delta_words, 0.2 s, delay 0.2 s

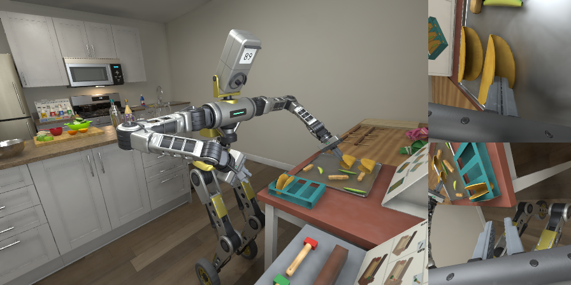R 98 350 679, 58 67 47, -52 74 -42, 17. L 656 436 995, 47 74 -47, -52 67 53, 0. Base. Camera 468, -2 29 96, 100 6 0

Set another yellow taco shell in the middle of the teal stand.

R right 0 L right 9 up 11 near 9 open 5 B500500500
